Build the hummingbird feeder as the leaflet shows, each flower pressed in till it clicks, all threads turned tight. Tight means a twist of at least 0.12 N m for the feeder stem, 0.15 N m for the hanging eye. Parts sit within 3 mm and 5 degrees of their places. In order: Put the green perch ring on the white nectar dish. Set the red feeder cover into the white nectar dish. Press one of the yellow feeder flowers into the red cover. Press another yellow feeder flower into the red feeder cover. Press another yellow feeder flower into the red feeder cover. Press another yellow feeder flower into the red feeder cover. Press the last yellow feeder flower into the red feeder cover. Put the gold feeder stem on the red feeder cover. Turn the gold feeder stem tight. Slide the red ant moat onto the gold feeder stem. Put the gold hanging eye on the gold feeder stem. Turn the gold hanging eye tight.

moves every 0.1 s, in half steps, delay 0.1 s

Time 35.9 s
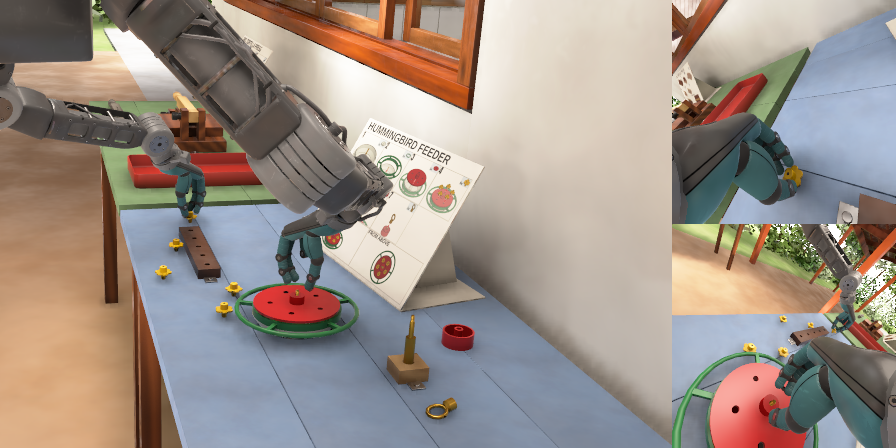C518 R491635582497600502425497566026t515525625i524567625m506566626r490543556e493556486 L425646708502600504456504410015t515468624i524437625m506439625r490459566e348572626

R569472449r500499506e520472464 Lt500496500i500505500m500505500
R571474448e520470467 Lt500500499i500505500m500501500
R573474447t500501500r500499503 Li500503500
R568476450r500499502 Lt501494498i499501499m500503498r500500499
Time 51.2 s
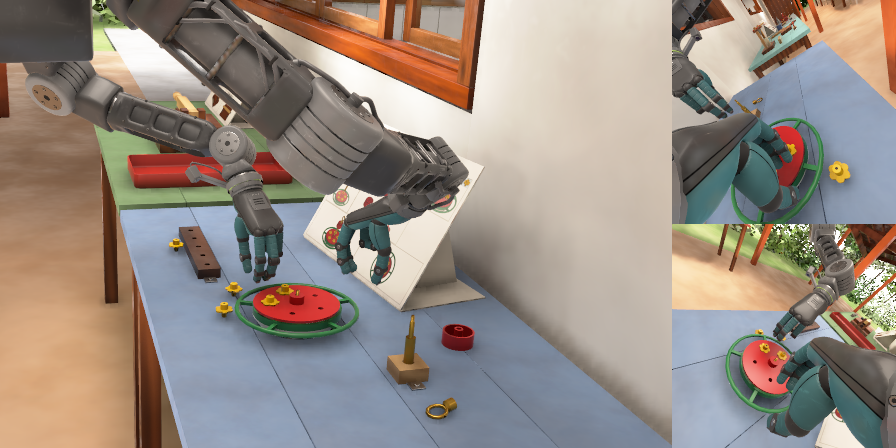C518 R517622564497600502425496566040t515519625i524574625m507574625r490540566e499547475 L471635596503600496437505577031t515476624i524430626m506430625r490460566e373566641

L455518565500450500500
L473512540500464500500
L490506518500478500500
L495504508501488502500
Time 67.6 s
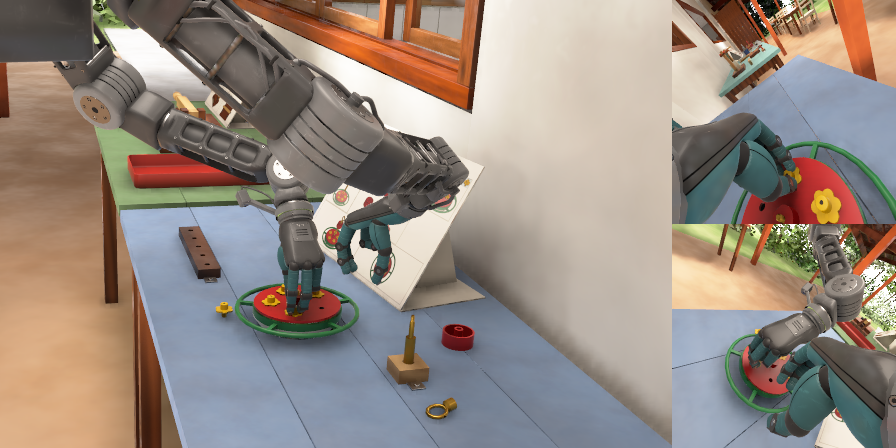C518 R517622564497600502425497566040t515519625i524574625m507574625r490540566e499547475 L491640572502600495468505595004t516465625i524445625m506447625r490457556e403567621

hold
R501500495500502500500 L491528501t500489497i499505499m500505498
R520500476500508500500 L496514500t500496499i499502499m500502499
R539502453500516500500 L499498498500500500500t500501500i500499500m500499500
R554502439500520500500 L499482498t500504500i500496500m500497500
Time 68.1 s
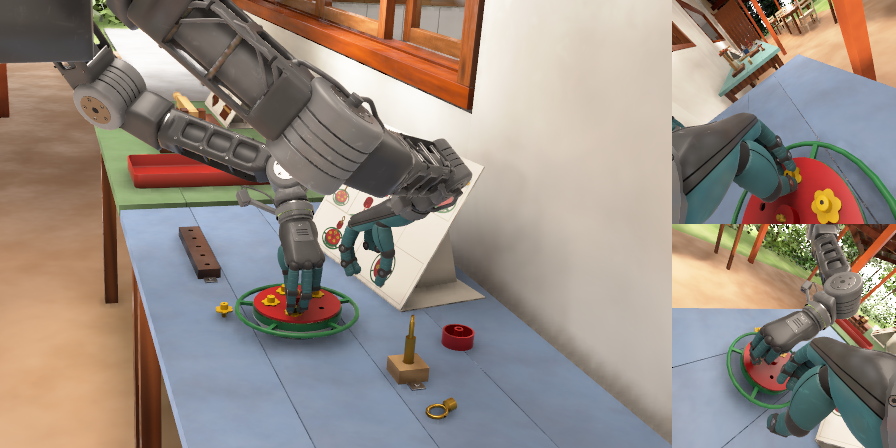C518 R518622562498600502426497568040t515520625i524574625m507574625r490540566e499547474 L491640572502600496468505595004t517465624i524445625m506447626r490457556e403568622

R556502438501520502500 L496470500499502498500t500505500i500495500m500495500
R559500439503520501500 L473464514500514500500t499513499i500486499m500483499r500502504
R557502440500518500500 L446472526500526500500t499509500i500488500m500486500r500501505
R543504451500516500500e501486478 L420486537500538500500t499505500i500492500r500501505
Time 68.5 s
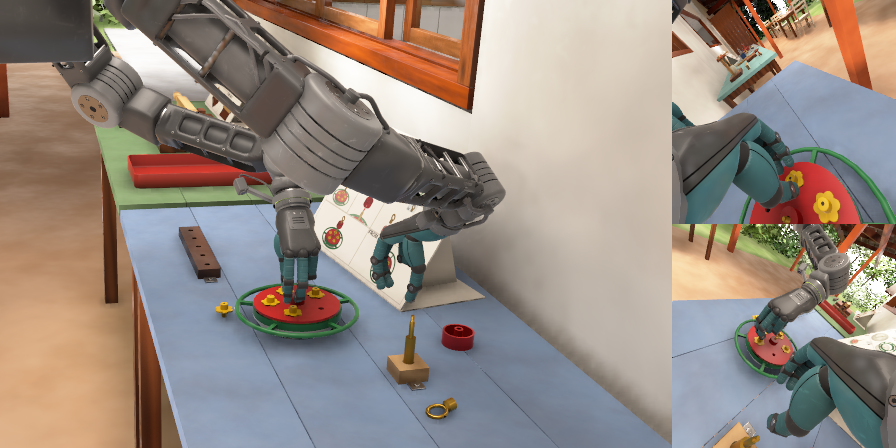C518 R531623548498600504438496579040t515519625i524574625m507574625r490540566e498545466 L488634574502600496474505596025t516474624i524435625m506435625r490458558e401567625

R528504469500512500500 L404502542499542503500r500501506
R516504483500508500500 L402516543499544503500
R508504493500504500500 L409526539499544503500r500501504e466492537
R503502498500502500500 L433528529501536502500
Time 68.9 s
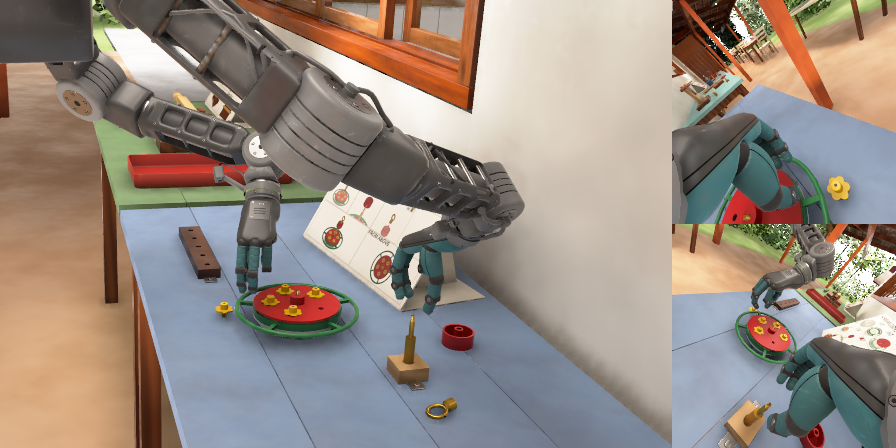C518 R537623542498600504444496583040t515519625i524574625m507574625r490540566e498543463 L469635582501600495503505600032t515477624i524430625m506430625r490459564e392567634

L462522518501526502500
L484514508501516502500
L493508504
L498504501500502500500
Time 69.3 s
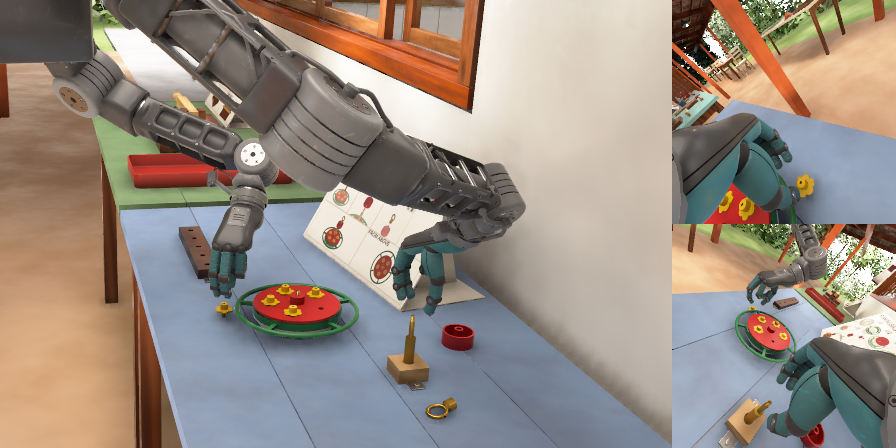C518 R537624542498600504445496583040t515519625i524574625m507574625r490540566e498543463 L461639585500600496520504598032t515477624i524430625m506430625r490460566e390566637

hold
hold
hold
L498512504t500495500i500504500m501505500
L496524505
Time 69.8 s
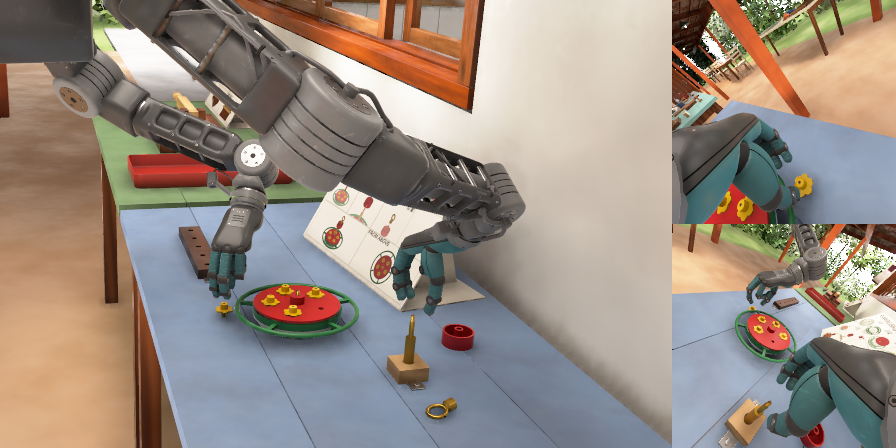C518 R537624542498600504445496583040t515519625i524574625m507574625r490540566e498543463 L461640585500600496520504598032t515477624i524430625m506430625r490460566e390566637

L496530505t500495500i500505500m500505500
L497528502498502501500t500495500i500505500m500506500
L498522501i500505500m500506500
L500514500t500496500i500505500m500506500
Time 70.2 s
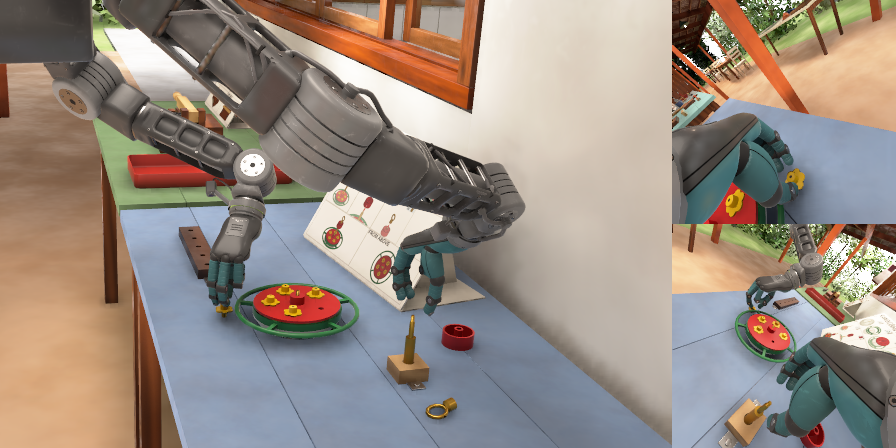C518 R537624542498600504445496583040t515519625i524574625m507574625r490540566e498543463 L461644586499600496520504598021t515471624i524435625m506435626r490460566e390567635

L500508500t500496500i500505500m500506500
Lt500495500i500505500m500506500
Lt499495500i500505500m500506500
Lt499500500i499505500m500501499
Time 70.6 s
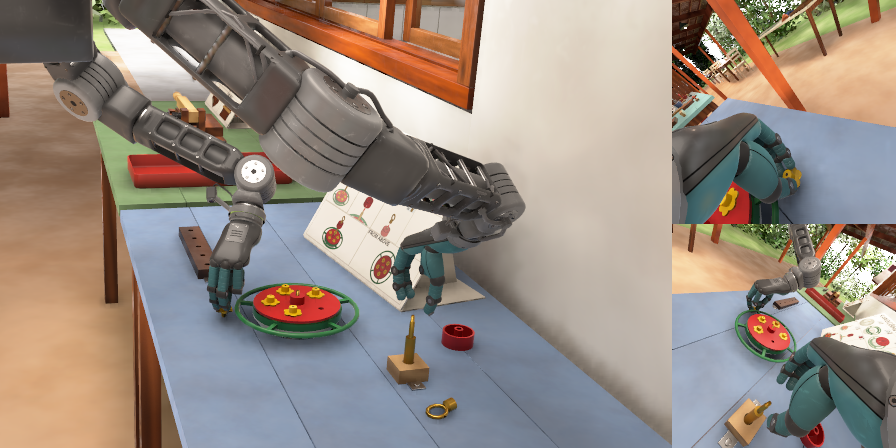C518 R537624542498600504445496583040t515519625i524574625m507574625r490540566e498543463 L460647586499600495521505598010t516467625i524441625m507443626r490460566e391567634

Li499506500
Lt500494498i499501499m500504498
Lt501488496i499502498m499506498r500500498
L501498502t502486496i499502498m499507498r500500497
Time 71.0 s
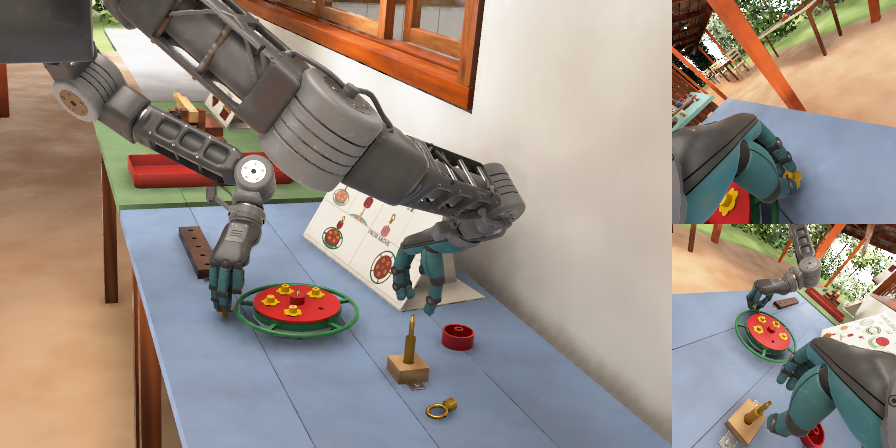C518 R537624542498600504445496583040t515519625i524574625m507574625r490540566e498543463 L460647586499600495521505598007t515467625i524446626m507444625r490460566e391567635

L500486500500496500500t501488497i499504499
L502472499500490500500r500500497
L506450499500480500500i499505498r500500497
L517434497500472500500
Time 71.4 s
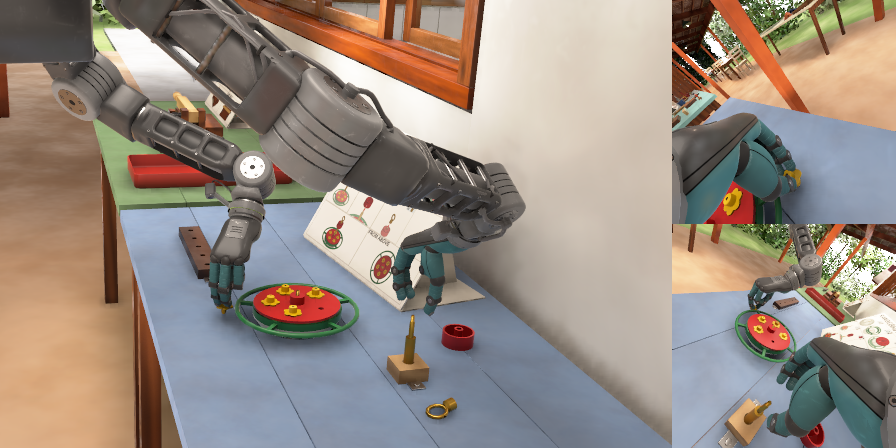C518 R537624542498600504445496583040t515519625i524574625m507574625r490540566e498543463 L460644586499600495518505598005t516465625i524444626m506445626r490460563e389567636

L545438494500468500500r500499497
L574452488500466500500
L594466481500466500500
L596474481500466500500r500499498
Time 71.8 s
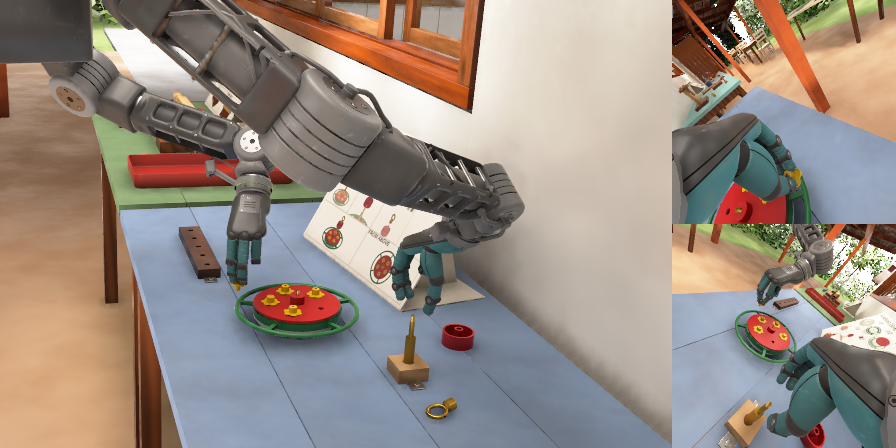C518 R537624542498600504445496583040t515519625i524574625m507574625r490540566e498543463 L469633585500600495496505600005t516465625i524445625m506445626r490459559e389566638

L596482481500466500500t500488496r500499498
L597488483500466500500t500486496i499505499m500507497r500499498
L594506481502468499500t500485495i499506498m500508496
L584522484502468499500r500499499
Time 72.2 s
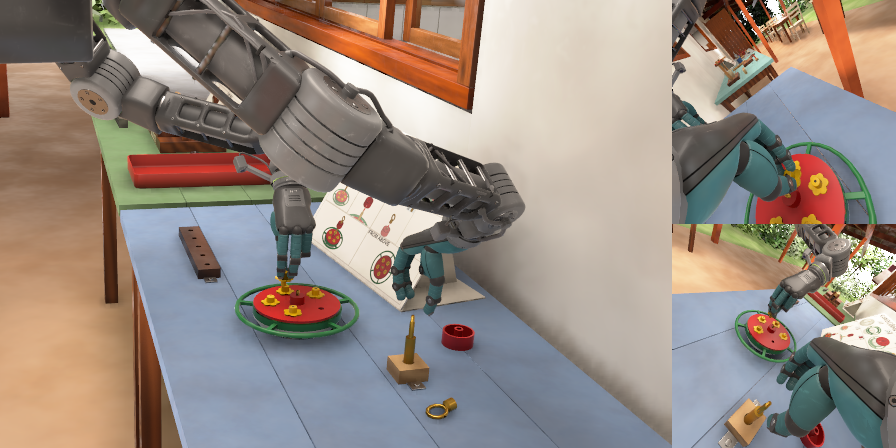C518 R537624542498600504445496583040t515519625i524574625m507574625r490540566e498543463 L489628581501600495472505596005t516465625i524444625m506445626r490458557e401565631

L558530488501474497500
L532528495501480497500
L511522498502488499500
L504512500500494500500
